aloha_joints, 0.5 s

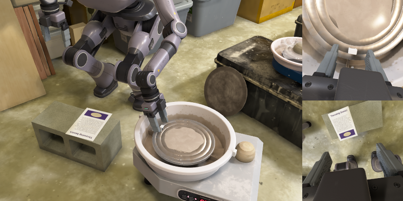R joints 80 -4 -73 66 -106 102 -112, 468 45 646, 0 0 -100, 0 -100 0, 94. L joints 27 40 -28 62 28 -79 91, 454 513 377, 1 32 -95, 100 -5 -1, 56. Torso joints 66. Camera 1287 916 1216, -70 -37 -61, -47 88 0
[0.474, 0.693, -0.482, 1.075, 0.483, -1.373, 1.596, 0.60, 1.400, -0.078, -1.279, 1.155, -1.855, 1.774, -1.963, 1.00, 0.066]

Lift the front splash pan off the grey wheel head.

[0.440, 0.743, -0.450, 1.217, 0.504, -1.461, 1.630, 0.60, 1.400, -0.078, -1.279, 1.155, -1.855, 1.775, -1.963, 1.00, 0.067]
